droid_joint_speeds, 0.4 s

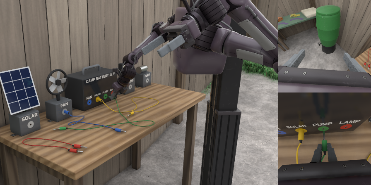R joints 37 78 -76 114 -36 -54 -36, 417 -402 55, 43 -37 -83, -65 -76 0, 15. L joints 107 140 -55 141 -72 6 -75, 308 507 496, 82 28 -50, 25 -96 -14, 110. Torso joints 782. Base. Camera 421 1296 635, -9 -95 -31, -100 9 2

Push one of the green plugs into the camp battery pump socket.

[0.05, -0.02, 0.05, -0.17, -0.03, 0.17, -0.09, 1.00, 0.00, 0.00, 0.00, 0.00, 0.00, 0.00, 0.00, 0.00, 0.000, 0.000, 0.000, 0.000]
